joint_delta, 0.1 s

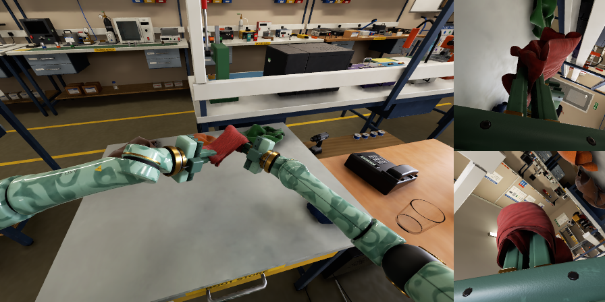R joints 45 27 -43 90 86 -12 83, 651 -59 956, 71 70 3, -35 38 -86, 4. L joints 79 40 -79 116 47 -49 148, 564 24 976, 63 -62 -46, 32 -34 89, 7. Torso joints 272. Base. Head -3 40. Camera 178 -4 1316, 76 -4 -64, -5 -100 0

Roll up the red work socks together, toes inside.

R499498502498522498517496 L500497499496500502498498 B500500500
